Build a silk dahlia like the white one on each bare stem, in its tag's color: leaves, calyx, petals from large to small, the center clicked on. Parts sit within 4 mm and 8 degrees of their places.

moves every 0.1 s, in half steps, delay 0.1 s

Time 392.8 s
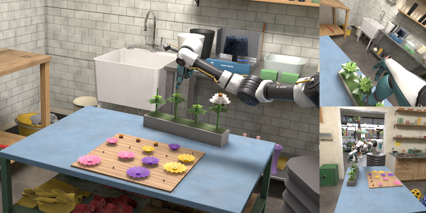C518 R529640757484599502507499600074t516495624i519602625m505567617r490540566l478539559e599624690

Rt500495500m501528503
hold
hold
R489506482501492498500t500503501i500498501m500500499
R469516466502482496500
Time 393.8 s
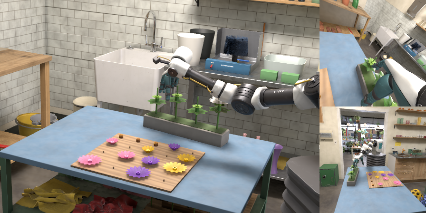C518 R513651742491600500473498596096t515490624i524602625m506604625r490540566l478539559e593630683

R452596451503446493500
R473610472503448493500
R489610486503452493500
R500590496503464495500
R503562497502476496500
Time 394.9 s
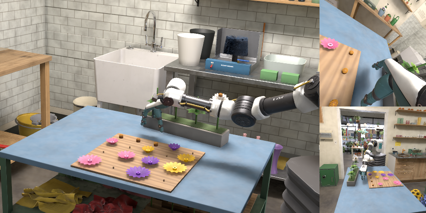C518 R503683733499600500428499569096t515490624i524602625m506604625r490540566l478539559e592641676

hold
R504494500
hold
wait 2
B502504500
B506515501
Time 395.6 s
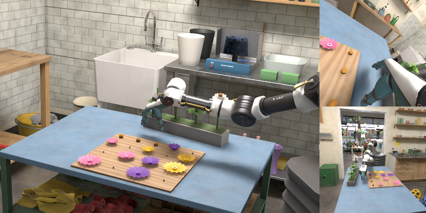C518 R503683733499600500428499569096t515490624i524602625m506604625r490540566l478539559e592640676

B512530503
B517542504
B519546504
R502494490 B517542503
B512530502
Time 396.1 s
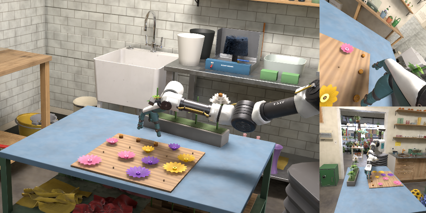C518 R499682715499600501427499569096t515490624i524602625m506604625r490540566l478539559e589641660

B506514501
B507507501
B515510502
B526519503
B535527504
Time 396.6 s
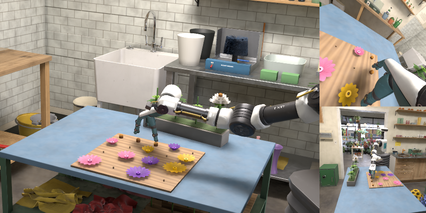C518 R496683706499600499427500568096t515490624i524602625m506604625r490540566l478539559e584640648

B542532505
B543534506
B541532505
R508500510500500500500 B535527504
B525519503
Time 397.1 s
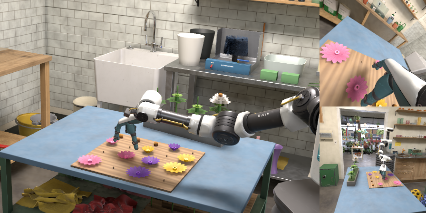C518 R476682679500600501426499567096t515490624i524602625m506604625r490540566l478539559e568641627

B513510502
B507503501
B511501501
B521502501
B532504502
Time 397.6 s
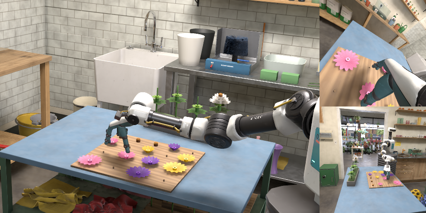C518 R470682673499600500425499566096t515490624i524602625m506604625r490540566l478539559e560640619

B539505503
B541506503
B537505503
B529504502
B518502501
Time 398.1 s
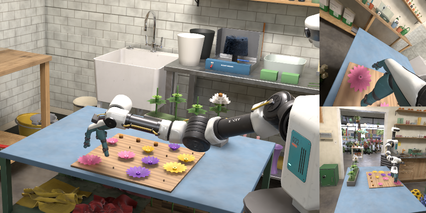C518 R451683663500600501425499566096t515490624i524602625m506604625r490540566l478539559e542641610

hold
hold
hold
hold
hold
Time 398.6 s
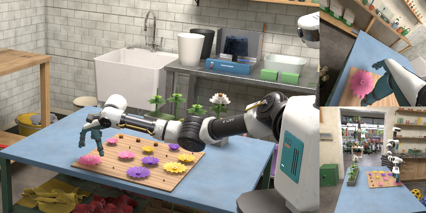C518 R446682662499600501424499565096t515490624i524602625m506604625r490540566l478539559e538641609

hold
hold
hold
hold
R504508491
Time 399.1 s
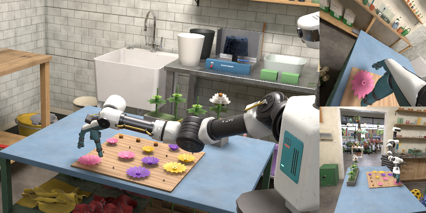C518 R445683661499600501424499565096t515490624i524602625m506604625r490540566l478539559e537640608

R503522484500498500500
R502530486
R503526493
R503522497
R505516498t500507501i500496500m500493501
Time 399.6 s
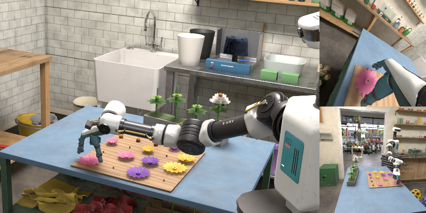C518 R445688659499600500424499565096t515490624i524602625m506604625r490540566l478539559e537643607

R503506497t500511501i500490500m500488501
R503500497500498500500t500505500m500489500
R503496497500500500500t500499500i500504499m500501500
Rt500504501m500501500r500500499l501500499
Rt500507502i500504500r500500497l501500497
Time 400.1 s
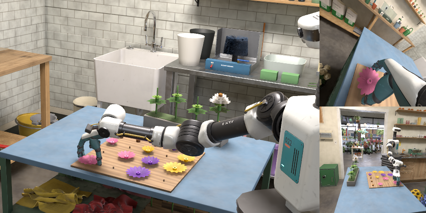C518 R445691659500600500423499564087t515495624i524597626m506597625r490540566l478539559e537643606

Ri500499500m500497500
Rt500504501m500496500r500500497
Rt500502500m500495500r500500497l500501498
hold
R505484498t500503500r500501497l500501498
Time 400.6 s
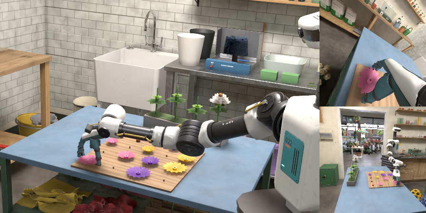C518 R445691659500600500424499565087t515497625i524600626m506599625r490540562l479539556e537643606

R505466498t500504500l500501498
R511446501500506500500
R520436505500514500500
R535426510500526500500t499505501i500499501m500495500
R552414517500542500500
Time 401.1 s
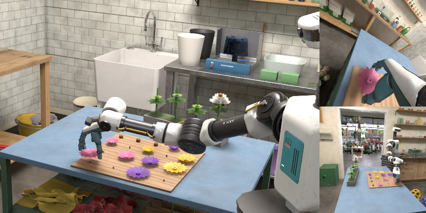C518 R447683660500600500427499568087t515497625i524600626m506598625r490541560l479541553e539642609

R562404522500552500500
R566402524500556500500
R568400525500558500500
R568400525498558499500
R566402524498556499500
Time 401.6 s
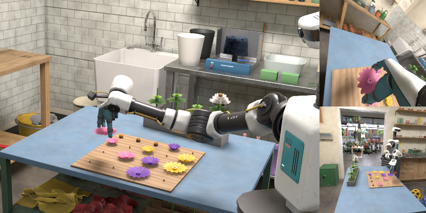C518 R461661665499600501461499592087t515497625i524600626m506598625r490541559l479541553e546636619

R562408522498552499500
R553424518500544500500
R541442512500534500500
R526464505499520497500
R513484501499508497500
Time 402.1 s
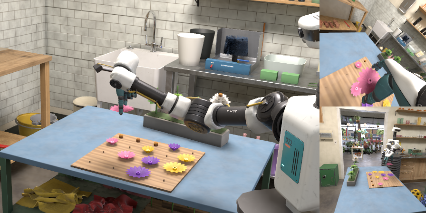C518 R474640671499600501502499600087t515497625i524600626m506598625r490541559l479541553e543628621

hold
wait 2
R503496497
hold
B496500499
B483499495
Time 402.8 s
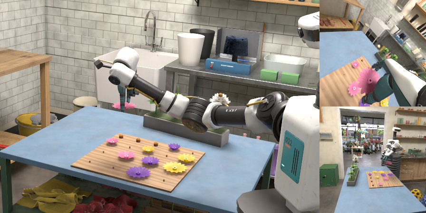C518 R475639671500600501505499600087t515497625i524600626m506598625r490541559l479541553e542628620

B467497490
B456496486
B455496486
B464497489
B480498494
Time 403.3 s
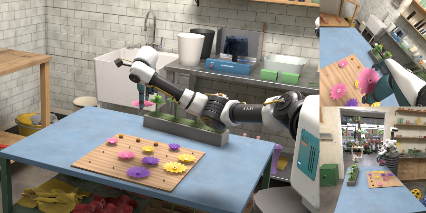C518 R493639681500600501508499600087t515497625i524600626m506598625r490541559l479541553e562627629

B492498497
B494494496
B487488493
B479483490
B472479487
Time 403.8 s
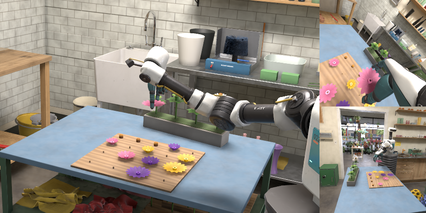C518 R503639687501600501511499599087t515497625i524600626m506598625r490541559l479541553e569628633

B468476485
B467476485
B469477486
B473479488
B479484490
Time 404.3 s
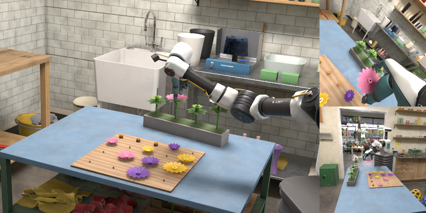C518 R528639710500600500516500599087t515497625i524600626m506598625r490541559l479541553e588628652

B485489493
B493494496
B497495498
B497490496
B493482494
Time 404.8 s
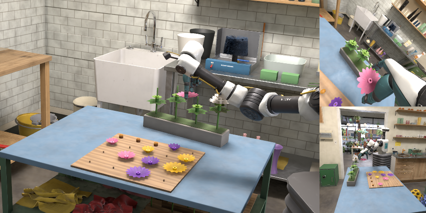C518 R538639719500600500518500598087t515497625i524600626m506598625r490541559l479541553e596628659

B490474491
B488469489
B488468488
B489471490
B491478493
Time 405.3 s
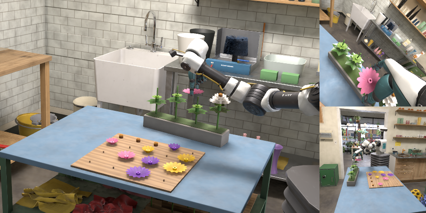C518 R546639737500600500521500598087t515497625i524600626m506598625r490541559l479541553e603627675

Rt501505500i500499500 B494486495
hold
hold
hold
hold
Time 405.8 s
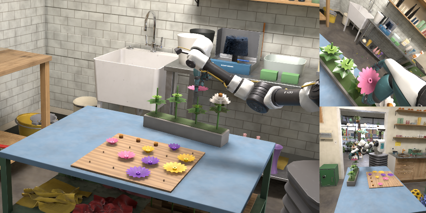C518 R550638744500600501523499597086t516497624i524599626m506598625r490541559l479541553e607628682

hold
hold
hold
Rt499505501
hold
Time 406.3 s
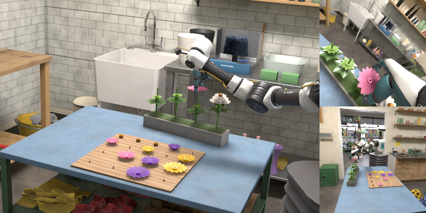C518 R550639745500600500523500597086t516497624i524599626m506598625r490541559l479541553e607628682

hold
R506506496502500501500
R507514494504500500500
R510516493504500500500
R508514493
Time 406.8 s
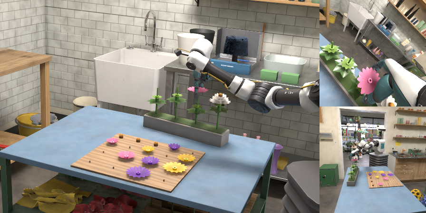C518 R551641744500600502523498597086t515497624i524599626m506598625r490541559l479541553e609628683

R507506494502500501500
hold
hold
hold
R501500498
R502504501
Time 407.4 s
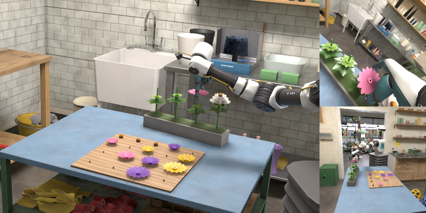C518 R551643744500600503523497597086t515497624i524599626m506598625r490541559l479541553e613628685

R503508499
R503510497
R502510496
R502510496
R502522496
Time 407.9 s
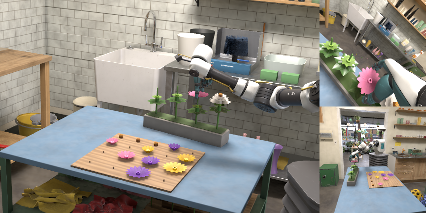C518 R551645744500600503523497597086t515497624i524599626m506598625r490541559l479541553e614629685

R503534497
R503538497
R503534497t499504500m500496500
R501520498500498500500t500501500m500499500
Rt500499500i500501500m500501500
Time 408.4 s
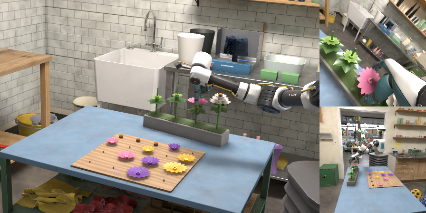C518 R551654744500600503523497597086t515497624i524599626m506598625r490541559l479541553e618630686

R502498496t500497500i500503499m500503500
Rt500496500i500504499m500505500
Ri500501500
Rt500497500i500501500r500500502l500499502
Rt500498500l500498503
